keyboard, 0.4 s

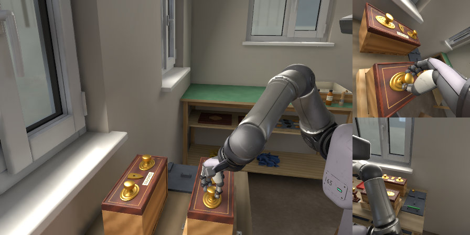R 92 403 575, 0 100 0, -41 0 91, 23, tips 9 21 104, 22 55 105, 4 58 106, -9 36 47. Base. Camera 603, 0 34 94, 100 0 0

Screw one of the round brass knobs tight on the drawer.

> d1 q2 z14 thumb 2 -9 0 index -1 10 0 middle 0 8 0 ring 0 -1 3
